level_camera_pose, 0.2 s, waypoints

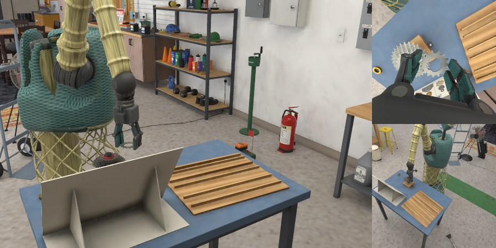R -216 536 1243, 1 100 1, 95 -1 -32, 62. Base. Camera 716, 0 35 94, 100 -1 0
R446634561501600501595499468062 B500500500

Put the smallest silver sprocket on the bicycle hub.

R434635558500600500596500471053
